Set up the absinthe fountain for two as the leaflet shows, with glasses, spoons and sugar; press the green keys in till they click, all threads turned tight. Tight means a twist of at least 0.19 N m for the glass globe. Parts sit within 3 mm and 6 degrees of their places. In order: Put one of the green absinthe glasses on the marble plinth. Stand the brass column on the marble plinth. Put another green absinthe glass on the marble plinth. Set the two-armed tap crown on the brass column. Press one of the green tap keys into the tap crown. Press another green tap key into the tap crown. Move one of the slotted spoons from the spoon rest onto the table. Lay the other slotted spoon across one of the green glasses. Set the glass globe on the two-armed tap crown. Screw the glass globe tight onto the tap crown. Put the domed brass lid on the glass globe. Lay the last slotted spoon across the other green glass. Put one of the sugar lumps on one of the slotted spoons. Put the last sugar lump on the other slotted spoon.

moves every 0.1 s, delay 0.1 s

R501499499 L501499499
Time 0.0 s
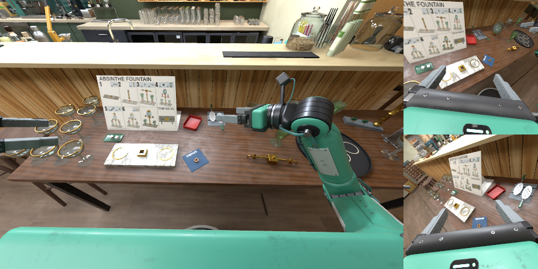C549 R524574336427540556568530567110e623620284 L403567310557558559576490436110e351604219

B500499500
B500495500
B500489500
B500483500
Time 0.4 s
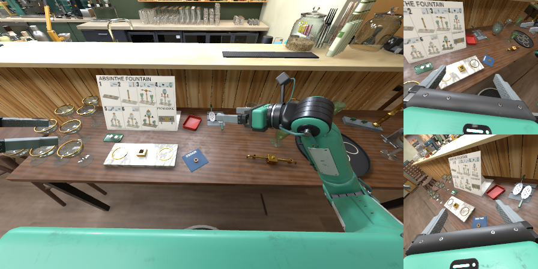C549 R525574336428540556568530567110e623620284 L403567310557558559576490436110e351604219

B500478500
B500473500
B500468500
B500463500
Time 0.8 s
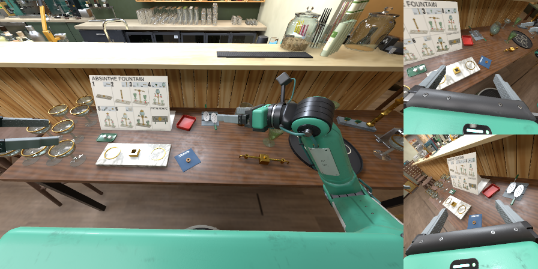C549 R525574336428540556568530567110e622620284 L404567310557558559576490436110e349604219

B500459500
B500454500
B500450500
B500446500
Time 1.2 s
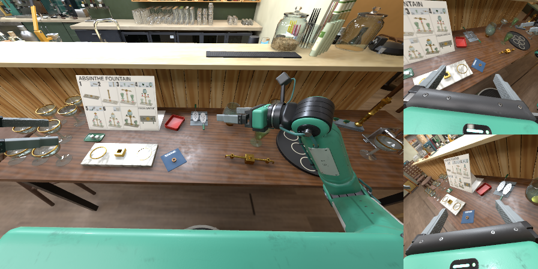C549 R525574336428540556568530567110e621620284 L404567310557558559576490436110e349604219

B500443500
B499439500
B499436500
B500434500
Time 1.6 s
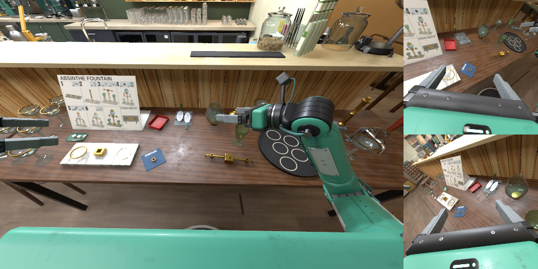C549 R525574336428540556568530567110e620620284 L403567310557558558576490436110e348604219

B500431499
B500429499
B500428500
B500427500
